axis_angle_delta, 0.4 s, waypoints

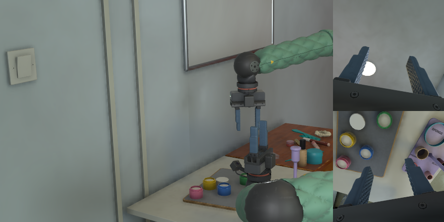R 768 154 235, 0 0 -100, -73 -68 0, 51. L 590 361 305, 0 0 100, -21 98 0, 60. Camera -227 1612 717, 67 -71 -23, -74 -68 -4

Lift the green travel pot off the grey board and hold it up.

right position: 3.4 -4.1 -14.7; gripper: 6.2
left position: 0.0 -0.1 0.0
